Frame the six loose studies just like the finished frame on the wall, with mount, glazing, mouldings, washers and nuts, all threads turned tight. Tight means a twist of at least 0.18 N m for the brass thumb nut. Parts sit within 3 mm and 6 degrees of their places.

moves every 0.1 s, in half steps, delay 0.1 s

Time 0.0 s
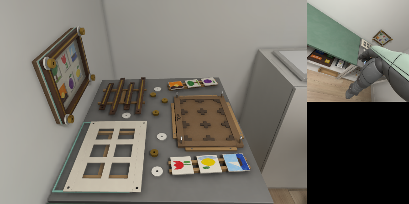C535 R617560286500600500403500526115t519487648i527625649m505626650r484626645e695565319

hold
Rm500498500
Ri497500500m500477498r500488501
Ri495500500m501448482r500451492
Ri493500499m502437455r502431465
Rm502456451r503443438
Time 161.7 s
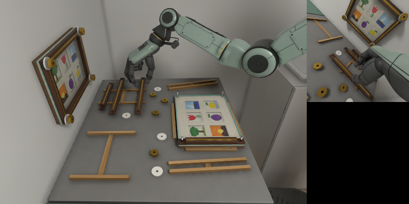C535 R483607445496600499402496478028t519533649i530579650m508579650r486549579e581569407

Re494532506
Re493530507
Re493530507
Re493530507
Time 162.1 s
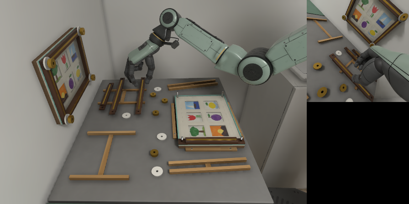C535 R483607445496600499402496478028t519533649i530579650m508579650r486549579e580577408

Re491530506
R500500500e490530508
Re490530508
Re490528508
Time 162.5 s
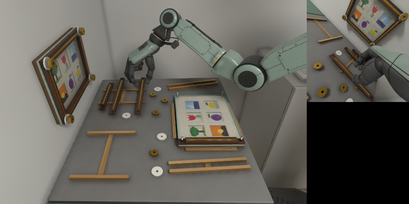C535 R483607445496600499402496478028t519533649i530579650m508579650r486549579e577584410

Re490526508
R500500500e490526508
Re490524508
Re493520507
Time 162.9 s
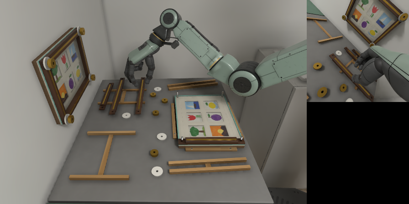C535 R483607445496600499402496478028t519533649i530579650m508579650r486549579e575590412

Re494516506
Re495514504
R500502500e495512504
Re496510502
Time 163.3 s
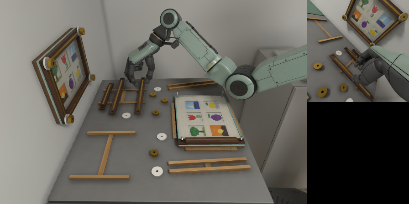C535 R483607445496600499402496478028t519533649i530579650m508579650r486549579e574594413

Re498508503
hold
Re499506502
hold
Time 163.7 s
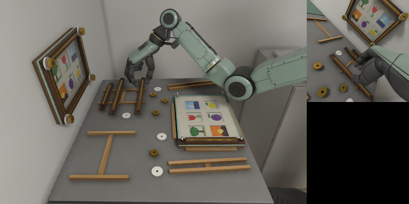C535 R483607445496600499402496478028t519533649i530579650m508579650r486549579e573595413

hold
hold
hold
R484502506500504500500
R465502513500508500500
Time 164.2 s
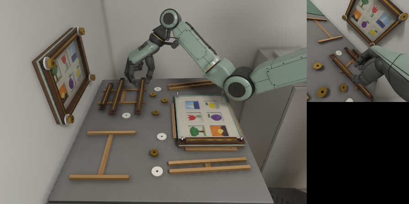C535 R483607445496600499402496478028t519533649i530579650m508579650r486549579e572596414

R438500516500514500500
R416500521501518503500
R408500518501518503500
R411502515502518501500
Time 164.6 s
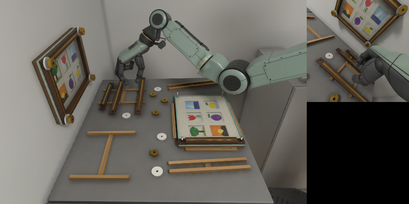C535 R470607449496600499401496488028t519533649i530579650m508579650r486549579e566588414

R423506511503516502500
R436512505502512504500
R443516503502510504500
R450518503502508504500
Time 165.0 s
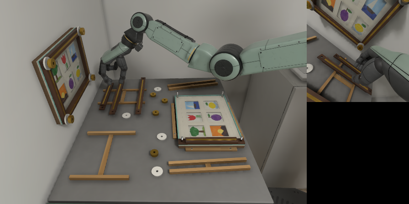C535 R455608451496600499400496498028t519533649i530579650m508579650r486549579e557574414

R458520501501506503500
R471516500
R487508501502502501500
R497502501
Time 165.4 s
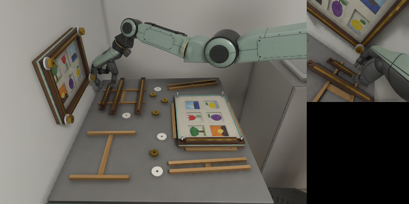C535 R444613452496600499400496503028t519533649i530579650m508579650r486549579e552562414

hold
hold
R500512500
R500524500
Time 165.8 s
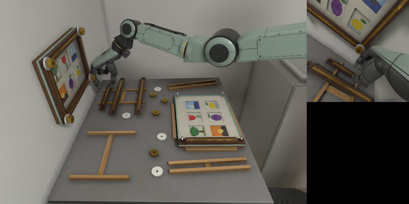C535 R444613452495600500400495504028t519533649i530579650m508579650r486549579e552562414

R500532500
R500534500
R501528498
R500516500
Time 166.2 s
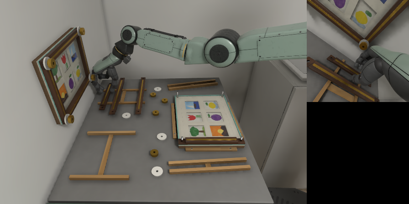C535 R444620452495600500400495504028t519533649i530579650m508579650r486549579e552563414

R500506500
hold
R500500500
hold
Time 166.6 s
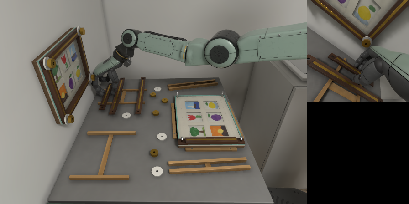C535 R444622452495600500400495504028t519533649i530579650m508579650r486549579e552563413

hold
Rt500503500i500499500m500498500
Rt500506500i500495500m500495500
Rt500506500
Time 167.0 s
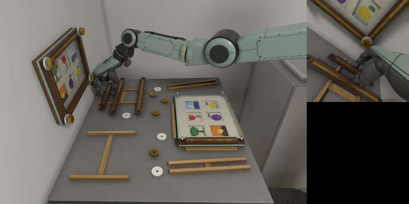C535 R444622452495600500400495504025t519534649i530579650m508578650r486549579e552563414

Rt500506500i500495500m500495500
Rt500502499i500499500m500499500
Rt501507498i500497499m500497499r500500499
Rt501513496i499495498m500495497r500500496
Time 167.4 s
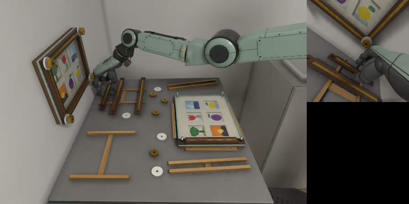C535 R444622452495600500400495504019t519537649i531575650m508575650r486549579e552563414

Rt502516495i499493498m500493497
Ri499493498r500500496
Rt501515496r500500497
Ri499492498m499492497r500500497
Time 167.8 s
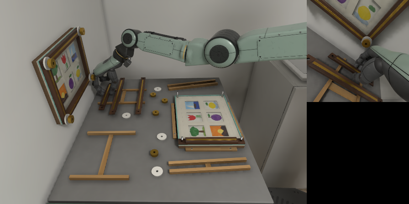C535 R444622452495600500400495504017t520539648i531575650m508575650r486549574e552563414

Rr500501497
hold
Rm500493497r500501497
hold
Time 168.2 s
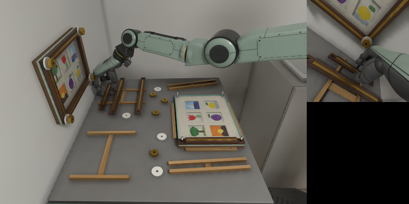C535 R444622452495600500400495504017t519538649i531574650m508575650r486550571e552563414

Rr500501497
hold
hold
R502496501
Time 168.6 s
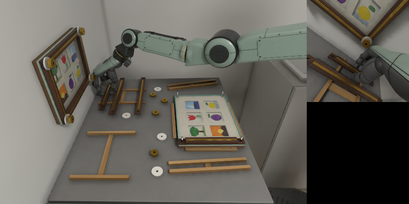C535 R444622452495600500400495504017t519538649i531574650m508575650r486551568e552563414

R502490501
R502478501502502501500
R506468499
R514460497500506500500
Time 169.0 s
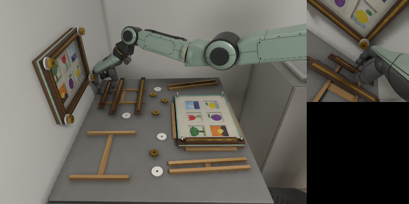C535 R444619452495600501400495504017t519538649i531574650m508575650r486551568e552565413

R523454498498510499500
R525460495498510499500
R522468496500510500500
R516482498500508500500
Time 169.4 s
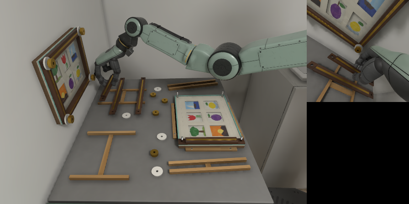C535 R448610451494600501401494510017t519538649i531574650m508575650r486551568e555573412

R506494499
hold
R500500500
hold
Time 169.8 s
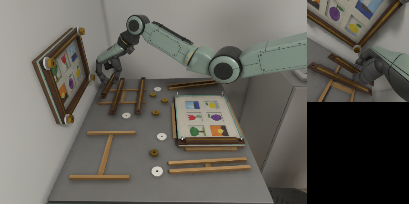C535 R450608451494600501401494514017t519538649i531574650m508575650r486551568e556576411

hold
R500500500
Re501492498
Re503486499
Re504484498
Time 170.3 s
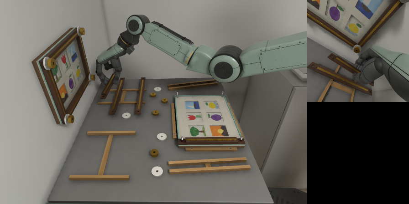C535 R450608451494600501401494514017t519538649i531574650m508575650r486551568e556575411

R501504498e504484498
Re504480498
Re504476498
Re504472498
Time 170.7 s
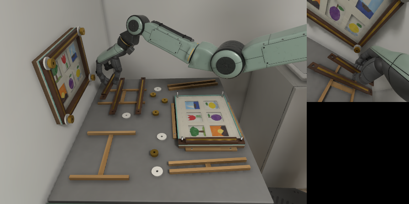C535 R450608451495600501401495514017t519538649i531574650m508575650r486551568e557571410

Re504470498
Re504470498
Re504468498
Re504466498
